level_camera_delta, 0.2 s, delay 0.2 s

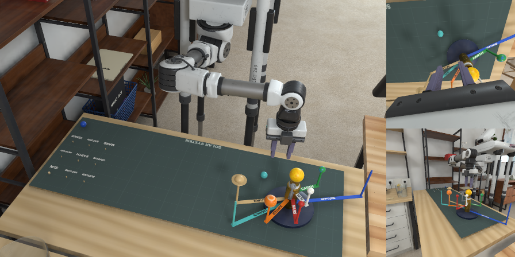R 274 880 873, -1 100 -1, 99 0 -11, 38. Base. Camera 1086, 0 66 75, 100 0 0

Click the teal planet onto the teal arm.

R483601566501496500500 B500500500
